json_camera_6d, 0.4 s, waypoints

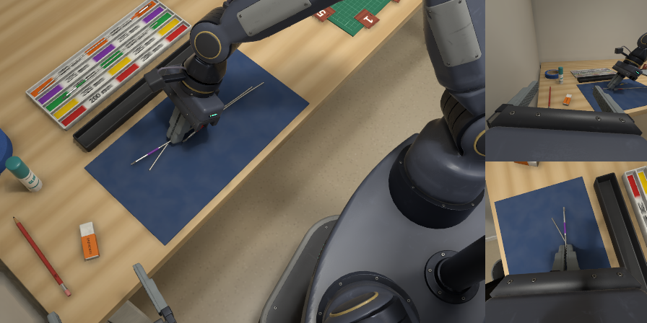R -121 -50 897, -38 63 68, -59 -73 34, 3. L -189 180 656, -55 -73 42, 84 -46 30, 110. Camera 1612, 0 -43 -90
{"right": {"position": [-0.121, -0.050, 0.897], "rotation": [-0.711, 0.273, -0.648, -0.592, -0.729, 0.343], "gripper": 0.003}, "left": {"position": [-0.189, 0.180, 0.656], "rotation": [0.024, -0.514, -0.858, 0.837, -0.458, 0.298], "gripper": 0.110}}

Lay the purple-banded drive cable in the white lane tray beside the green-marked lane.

{"right": {"position": [-0.133, -0.084, 0.849], "rotation": [-0.686, 0.311, -0.658, -0.612, -0.736, 0.290], "gripper": 0.000}, "left": {"position": [-0.189, 0.180, 0.656], "rotation": [0.026, -0.514, -0.857, 0.837, -0.458, 0.299], "gripper": 0.110}}
